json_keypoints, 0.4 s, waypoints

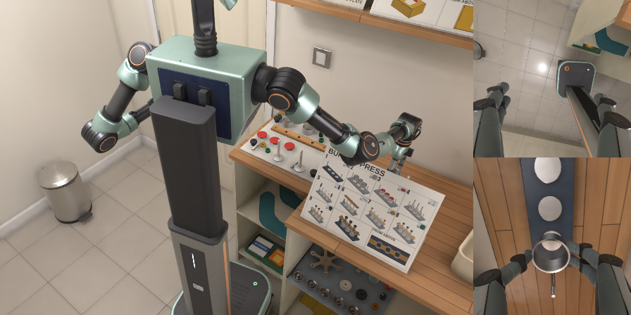R 438 -593 94, -1 0 -100, 97 -24 -1, 51, tips 0 -37 145, 12 30 146, -12 31 146. L 214 282 127, 0 0 -100, 0 -100 0, 126, tips 0 75 145, 12 -74 147, -12 -74 147. Base. Camera -858 -541 1203, 67 34 -66, 42 -90 -3
{"right": {"points": [439.2, -593.3, 213.7, 404.0, -584.3, 94.0, 472.5, -601.0, 93.4], "thumb": [0.0, -37.4, 145.1], "index": [11.5, 29.5, 146.4], "middle": [-11.5, 31.0, 146.1]}, "left": {"points": [214.1, 281.9, 247.0, 214.4, 208.9, 127.0, 214.5, 355.0, 127.0], "thumb": [0.0, 75.1, 145.4], "index": [11.5, -74.1, 146.5], "middle": [-11.5, -74.1, 146.5]}, "base": [0.0, 0.0, 0.000]}

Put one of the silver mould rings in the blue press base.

{"right": {"points": [439.2, -592.8, 173.4, 410.9, -586.2, 53.6, 465.4, -599.4, 53.1], "thumb": [0.0, -25.8, 143.2], "index": [11.5, 21.5, 145.0], "middle": [-11.5, 22.1, 144.2]}, "left": {"points": [214.3, 281.9, 247.0, 214.4, 208.9, 127.0, 214.5, 355.0, 127.0]}, "base": [-0.1, 0.1, 0.000]}
